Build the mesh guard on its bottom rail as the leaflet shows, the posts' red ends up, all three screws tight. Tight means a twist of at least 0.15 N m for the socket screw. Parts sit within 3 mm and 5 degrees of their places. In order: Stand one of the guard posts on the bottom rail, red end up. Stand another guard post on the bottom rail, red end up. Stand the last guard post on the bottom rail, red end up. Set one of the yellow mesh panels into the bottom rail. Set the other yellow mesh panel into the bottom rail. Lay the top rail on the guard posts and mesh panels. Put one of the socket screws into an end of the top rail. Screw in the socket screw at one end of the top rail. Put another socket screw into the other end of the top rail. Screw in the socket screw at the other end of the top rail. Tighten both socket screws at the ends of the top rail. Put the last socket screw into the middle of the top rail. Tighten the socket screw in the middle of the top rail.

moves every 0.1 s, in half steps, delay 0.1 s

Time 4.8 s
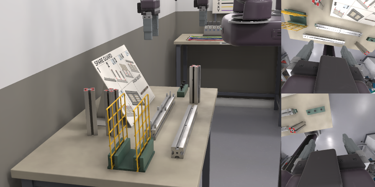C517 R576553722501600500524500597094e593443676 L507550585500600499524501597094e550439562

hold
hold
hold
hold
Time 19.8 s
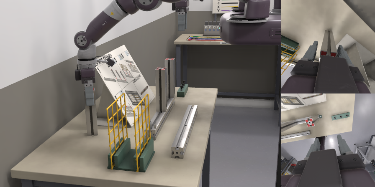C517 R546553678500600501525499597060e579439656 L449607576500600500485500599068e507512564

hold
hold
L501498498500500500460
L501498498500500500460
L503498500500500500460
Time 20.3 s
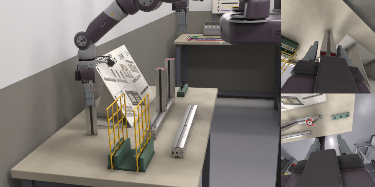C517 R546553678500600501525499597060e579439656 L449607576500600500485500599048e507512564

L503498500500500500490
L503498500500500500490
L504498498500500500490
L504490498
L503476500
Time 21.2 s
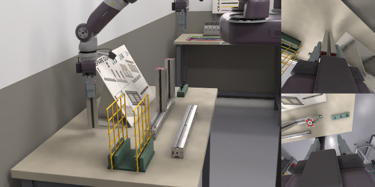C517 R546553678500600501525499597060e579439656 L451599575499600501487499599044e507502564

L586462478500516497500
L595466475500518497500
L596468473500520497500
L596468473500520497500
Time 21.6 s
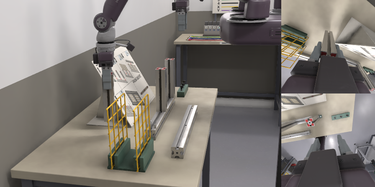C517 R546553678500600501525499597060e579439656 L470591571499600500500500600044e512481562

L595468475500518497500
L597470476500518497500
L593470478500518497500
L588472477498518499500
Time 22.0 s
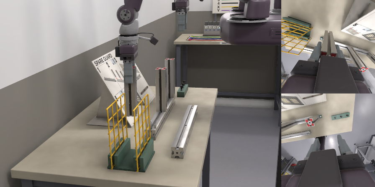C517 R546553678500600501525499597060e579439656 L490584566499600501514499599044e521466560

L574484479498516499500
L555500484500512497500
L535516491
L515526497500502500500
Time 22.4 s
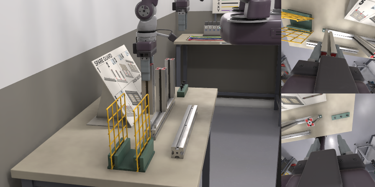C517 R546553678500600501525499597060e579439656 L504583562500600500524500597044e527459558

L504522498
L503508500
hold
hold
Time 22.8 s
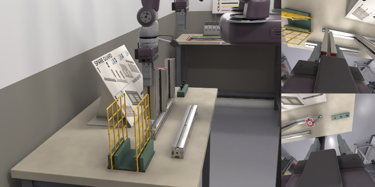C517 R546553678500600501525499597060e579439656 L505587562500600500524500597044e525462558

hold
L501500498
L500506500
L502508501
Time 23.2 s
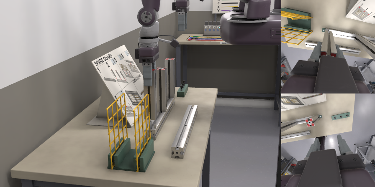C517 R546553678500600501525499597060e579439656 L505587562500600500524500597044e525462558

L504508501
L504508498
L503508500
L503506500
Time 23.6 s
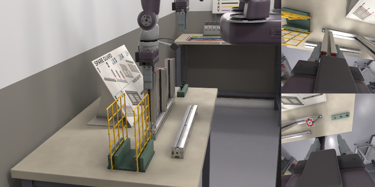C517 R546553678500600501525499597060e579439656 L505590562500600500524500597044e524464559

L501508498
L501508498
L501508498
L503508500
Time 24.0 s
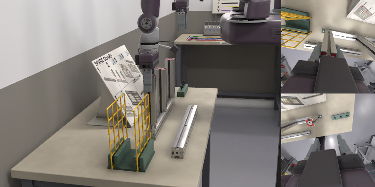C517 R546553678500600501525499597060e579439656 L505592562500600500524500597044e523467559

L503508500
L503508500
L503508500
L503508500
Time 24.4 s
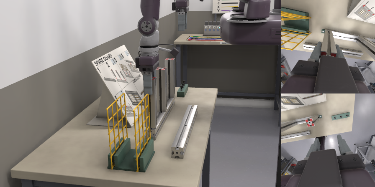C517 R546553678500600501525499597060e579439656 L505595562500600500524500597044e521469559

L501508498
L501506498
hold
hold
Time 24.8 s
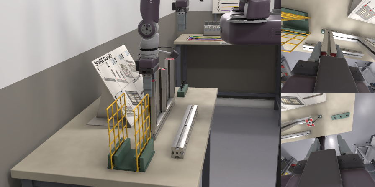C517 R546553678500600501525499597060e579439656 L505597562500600500524500597044e520471559

L503500500500500500516
hold
hold
hold
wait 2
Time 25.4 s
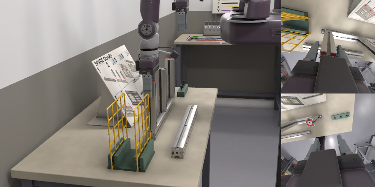C517 R546553678500600501525499597060e579439656 L505597562500600500524500597060e520471559

L503494500
L503480500
Re501500498 L501460498e510464497
L501436498
L501422496500504500500
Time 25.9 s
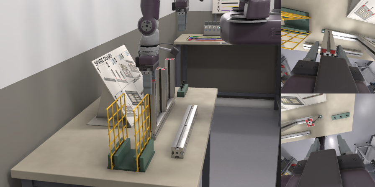C517 R546553678500600501525499597060e579439656 L505593562500600500524500597060e522467559

L501426486500514500500
L497440468500530500500
L491464443500552500500
L488484420498572499500
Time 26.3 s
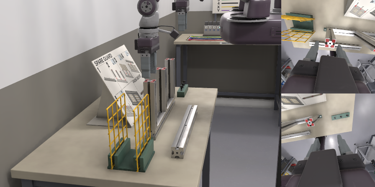C517 R546553678500600501525499597060e579439656 L505577559499600500535500594060e529454555

L485492408498586499500
L485494402500592500500
L486494401500594500500
L486494401497594500500
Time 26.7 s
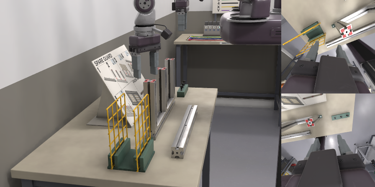C517 R546553678500600501525499597060e579439656 L501575540500600501583499556060e530453542

L487494406496588502500
L489498416499580502500
L492514435499560502500
L495528458497540500500
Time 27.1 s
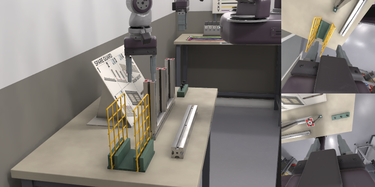C517 R546553678500600501525499597060e579439656 L498574521500600501600500494060e530455530

L497534480497520500500
L501532496
L504518501
hold
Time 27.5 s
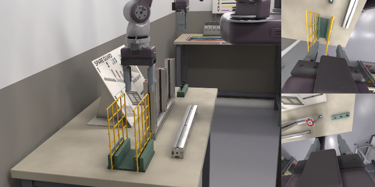C517 R546553678500600501525499597060e579439656 L497581515501600501597500476060e526461526

hold
hold
L503514500500500500476
L504534498
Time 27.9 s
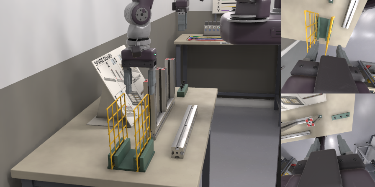C517 R546553678500600501525499597060e579439656 L497582515500600500597500476060e526461526

L506558499
L507578501
L506580499
L503570500
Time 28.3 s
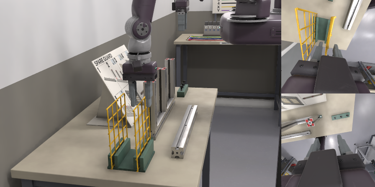C517 R546553678500600501525499597060e579439656 L498594515501600501597499476036e521471524

L503552500
L502532501
L502514501
hold
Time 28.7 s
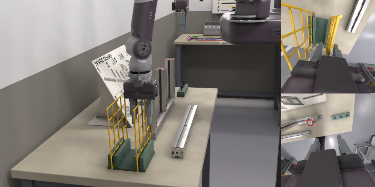C517 R546553678500600501525499597060e579439656 L498606515501600501597500476036e518482522

hold
L502498501499500502464
hold
hold
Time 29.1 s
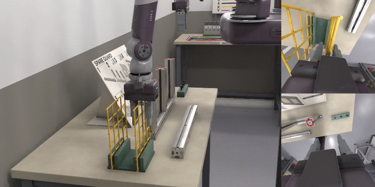C517 R546553678500600501525499597060e579439656 L498607515500600500597500476019e517482522

hold
hold
hold
L503494500
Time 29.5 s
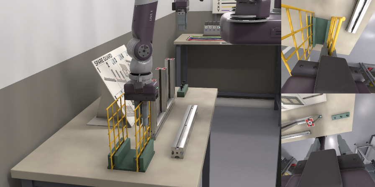C517 R546553678500600501525499597060e579439656 L498607515500600500597500476008e517482522

L503480500
L502460501
L502432501
L506408505
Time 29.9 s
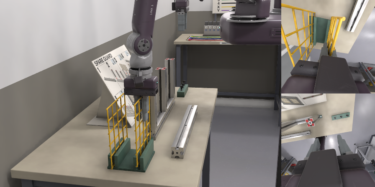C517 R546553678500600501525499597060e579439656 L498601515500600500597500476008e519478523

L515400519
L529406540
L545430563
L556450581
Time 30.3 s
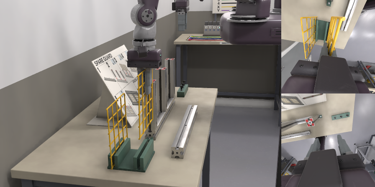C517 R546553678500600501525499597060e579439656 L502581521499600499597501476008e527461528

L561462588
L564466590
L564468590
L563468592
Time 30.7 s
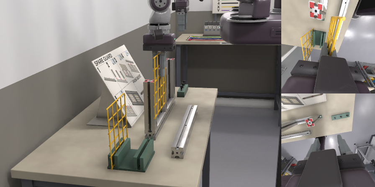C517 R546553678500600501525499597060e579439656 L514573540499600499597501476008e535450540

L558468595
L551466598
L543466601
L536466604
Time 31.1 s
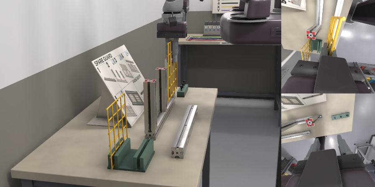C517 R546553678500600501525499597060e579439656 L526566560499600499597501476008e545443554

L528466605
L519466606
L511466607
L504466606
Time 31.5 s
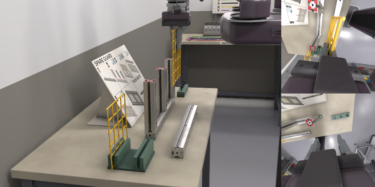C517 R546553678500600501525499597060e579439656 L530559583499600499597501476008e555439566

L495468608504500498500
L488468607
L484468606
L484468606
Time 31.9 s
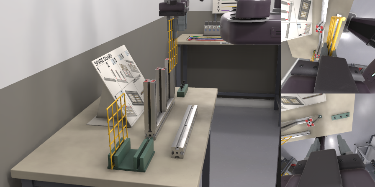C517 R546553678500600501525499597060e579439656 L528552606500600500597500476008e557439575

L485468605
L484470599
L487484579
L492502557
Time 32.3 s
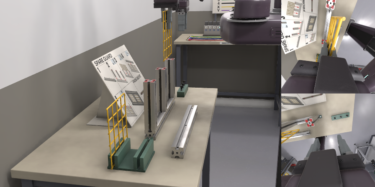C517 R546553678500600501525499597060e579439656 L524546628500600500597500476008e556443585

L497520530
L500528510
L503520500
R502498497
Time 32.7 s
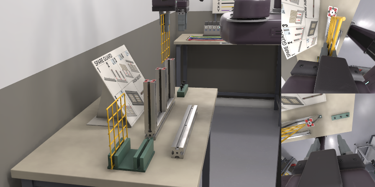C517 R546553678500600501525499597060e579439656 L523551634500600500597500476008e554448590

hold
hold
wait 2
L501498496
hold
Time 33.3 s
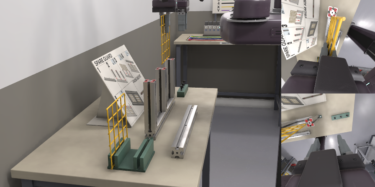C517 R546553678500600501525499597060e579439656 L523552635500600501597500476008e554448591

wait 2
L501498498
L501504498
L503508500
L503508500
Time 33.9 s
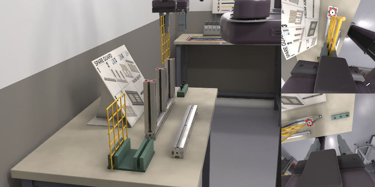C517 R546553678500600501525499597060e579439656 L523552635500600500597500476008e553449591

L503508500
L501508498
L502508497
L502506497
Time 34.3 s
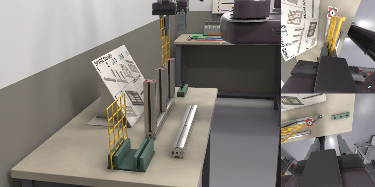C517 R546553678500600501525499597060e579439656 L523555635500600500597500476008e553450592

L502502497
hold
hold
L502512497
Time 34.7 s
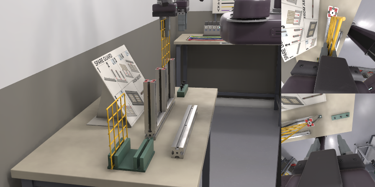C517 R546553678500600501525499597060e579439656 L523556635500600501597500476008e553451593

L502528497
L501548496
L501566496
L502574497
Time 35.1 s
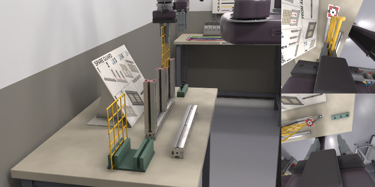C517 R546553678500600501525499597060e579439656 L523564635500600500597500476008e551454595

L502576497
L502576497
L501578496
L501574496
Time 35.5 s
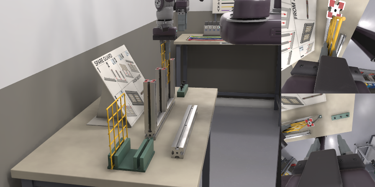C517 R546553678500600501525499597060e579439656 L523582635500600500597500476008e547465601

L502570497
L502554497
L502534497
L502516497
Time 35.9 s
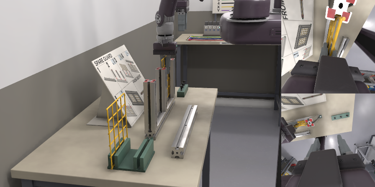C517 R546553678500600501525499597060e579439656 L523596635500600500597500476008e544477605

hold
hold
hold
L501500498
L500502500
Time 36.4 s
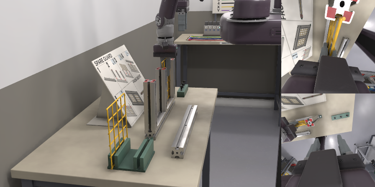C517 R546553678500600501525499597060e579439656 L523597634500600501597500476008e543479606

L500504500
L501506498
L501508498
L501508498
